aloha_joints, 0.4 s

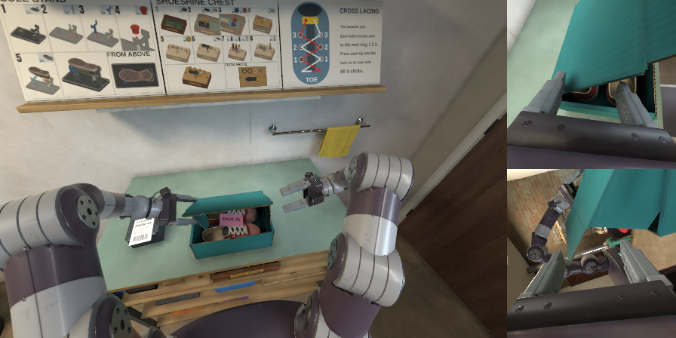R joints 33 23 19 96 -127 -104 -55, 379 -192 253, -8 97 -21, -2 -22 -98, 82. L joints 19 9 33 98 -117 -64 -158, 454 133 178, 24 -77 -60, -94 -4 -34, 74. Torso joints 598. Base. Camera 26 -16 705, 76 -14 -64, -18 -98 0
[0.330, 0.154, 0.568, 1.711, -2.034, -1.116, -2.764, 0.79, 0.582, 0.404, 0.332, 1.681, -2.223, -1.808, -0.961, 0.87, 0.598, 0.000, 0.000, 0.000]

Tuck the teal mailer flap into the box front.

[0.327, 0.160, 0.564, 1.707, -2.038, -1.117, -2.748, 0.79, 0.615, 0.385, 0.335, 1.753, -2.174, -1.845, -0.711, 0.87, 0.598, 0.000, 0.000, 0.000]
